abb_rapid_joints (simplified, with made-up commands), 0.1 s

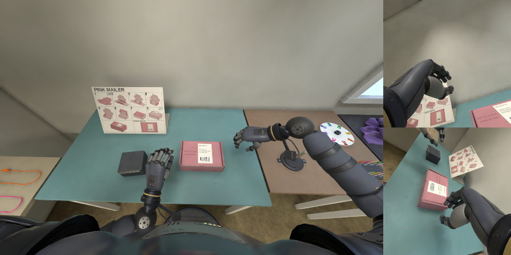R joints 13 57 -19 118 85 -68 -39, 419 -221 994, 3 8 -100, 33 94 8, 29, tips 15 25 124, 21 69 125, 4 69 125, -12 70 122, -27 72 109. L joints -18 40 -54 127 74 57 -61, 354 96 1029, 89 -27 -36, -39 -9 -91, 16, tips 15 -31 124, 21 -63 126, 4 -62 125, -13 -63 122, -28 -65 109. Torso joints 804. Base. Head 2 52. Camera 125 3 1508, 62 2 -79, 3 -100 0
T_ROB_R: MoveAbsJ [13.3,56.7,-19.2,117.7,84.9,-68.2,-39.0], v10, fine, tool0;
T_ROB_R: g_MoveTo 29.4;
T_ROB_R: Set_thumb [15.2,24.7,124.2];
T_ROB_R: Set_index [21.0,69.1,125.5];
T_ROB_R: Set_middle [4.1,69.1,125.5];
T_ROB_R: Set_ring [-12.3,70.2,121.8];
T_ROB_R: Set_little [-27.2,71.9,109.4];
T_ROB_L: MoveAbsJ [-18.1,39.9,-54.3,127.4,73.5,56.7,-61.3], v10, fine, tool0;
T_ROB_L: g_MoveTo 16.4;
T_ROB_L: Set_thumb [15.1,-31.0,124.3];
T_ROB_L: Set_index [21.0,-62.5,125.5];
T_ROB_L: Set_middle [3.8,-62.3,125.0];
T_ROB_L: Set_ring [-12.6,-62.8,121.7];
T_ROB_L: Set_little [-27.7,-64.8,108.9];
Set_torso [803.6];
Set_base [0.0,0.0,0.0];
Set_head [1.9,51.9];

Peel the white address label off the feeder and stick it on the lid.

Stop;
